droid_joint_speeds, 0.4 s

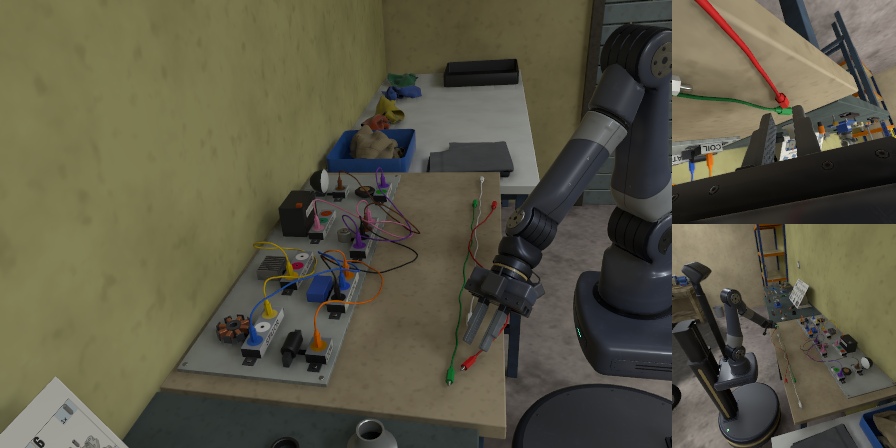R joints -36 19 119 107 18 57, 383 319 38, 40 65 -64, -86 52 0, 21. Torso joints 392. Base. Camera 372 1089 684, 26 -85 -46, -96 -24 -11

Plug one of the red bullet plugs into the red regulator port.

[-0.06, 0.22, -0.10, 0.43, 0.01, -0.40, 0.81, 0.000, 0.000, 0.000, 0.000]
